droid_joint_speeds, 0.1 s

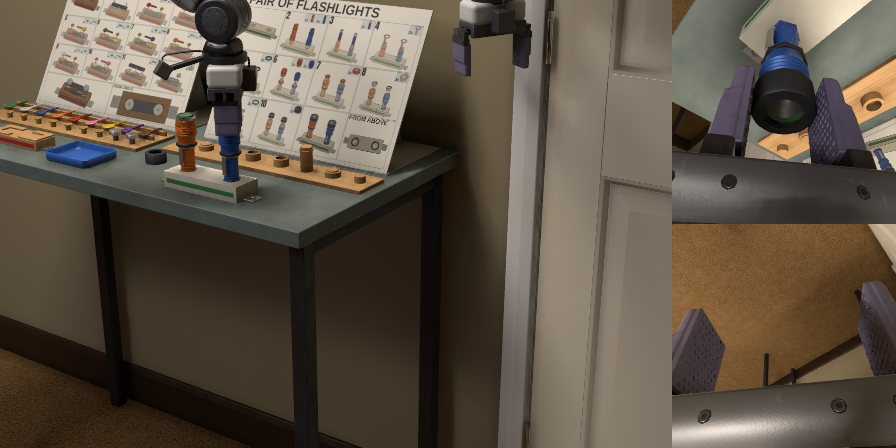R joints -48 3 0 132 0 -84 0, 104 -251 207, 0 -3 -100, 4 -100 3, 94. L joints 57 27 -142 110 24 -54 -165, 192 173 123, 0 0 -100, 95 -31 0, 39. Torso joints 761. Base. Camera -1505 541 609, 89 -29 -36, -31 -95 -1

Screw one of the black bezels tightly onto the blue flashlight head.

[0.00, 0.00, 0.00, 0.00, 0.00, 0.00, 0.00, 0.00, 0.00, 0.00, 0.00, 0.00, 0.00, 0.00, 0.00, 1.00, 0.000, 0.000, 0.000, 0.00]
